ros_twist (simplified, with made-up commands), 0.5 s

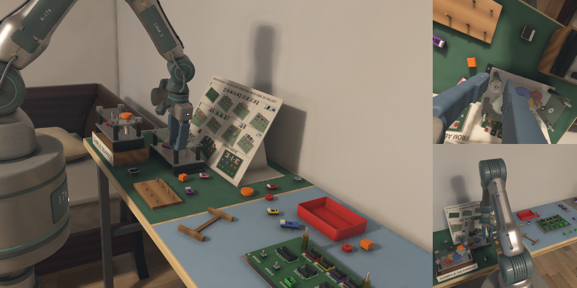R 466 217 902, -7 13 -99, -47 87 14, 30. Base. Camera 467 -1031 1363, 10 93 -35, 99 -9 5

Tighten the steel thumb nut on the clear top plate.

twist: {linear: {x: -0.012, y: -0.024, z: -0.001}, angular: {x: 0.00, y: 0.00, z: 2.06}}
gripper: {position: 0.030}
cmd_vel: {linear: {x: 0.000, y: 0.000}, angular: {z: 0.000}}
